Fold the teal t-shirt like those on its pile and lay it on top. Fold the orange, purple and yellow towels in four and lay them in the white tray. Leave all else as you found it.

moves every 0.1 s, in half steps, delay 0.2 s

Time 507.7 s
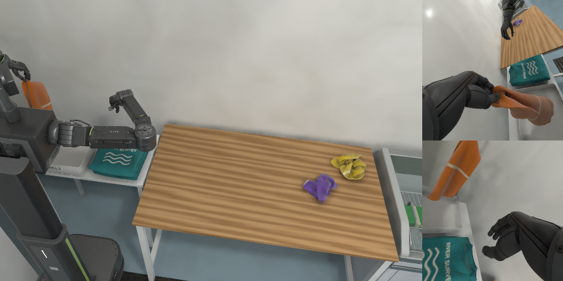C545 R385802603489598514440483578022t513522604i518557605m503557605r490557602l476559592e440764510 L272769619500600501408500461000t520455601i518441605m507455606r490453602l476452592e195749564

L520500508501470498500
L521500511501466498500
L521498511503466499500
L521498511503466499500
L520500508503466499500
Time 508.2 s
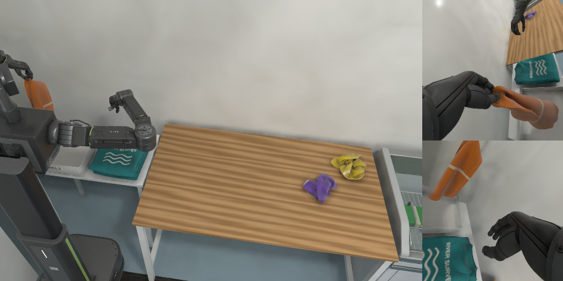C545 R385802603489598514440483578022t513522604i518557605m503557605r490557602l476559592e440764510 L274770621501600501415501447000t520455601i518441605m507455607r490453602l476452592e196748565

L520500508503466499500
L520500510503466499500
L521500511501466498500
L524500510501466498500
L522500509503466499500e526486526
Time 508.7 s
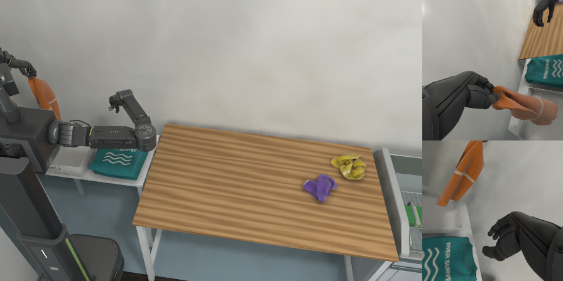C545 R385802603489598514440483578022t513522604i518557605m503557605r490557602l476559592e440764510 L278769624501600502431502428000t520456602i518441605m507455607r490453602l476452592e198747568

L522498509503466499500
L521498511503466499500
L521498511503468499500e530484528
L521500511501466498500e531472524
L522500509501466498500e532466522
